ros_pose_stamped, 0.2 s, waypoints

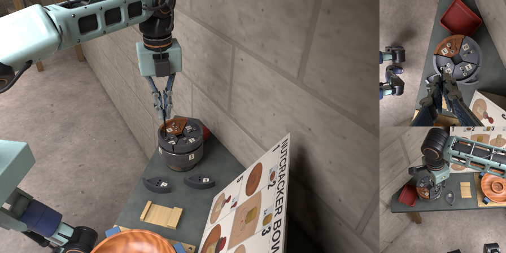R 490 220 202, 0 0 -100, 92 39 0, 4. Base. Camera 670 -415 674, -14 77 -62, 99 16 -1
pose: {position: {x: 0.4903, y: 0.2196, z: 0.2017}, orientation: {x: 0.554, y: 0.832, z: 0.001, w: 0.000}}
gripper: {position: 0.0036}
base: {forward: 0.0000, left: 0.0000, turn_left: 0.000}

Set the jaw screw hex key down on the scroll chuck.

pose: {position: {x: 0.4907, y: 0.2200, z: 0.2011}, orientation: {x: 0.556, y: 0.831, z: 0.001, w: 0.000}}
gripper: {position: 0.0000}
base: {forward: 0.0000, left: 0.0001, turn_left: 0.000}
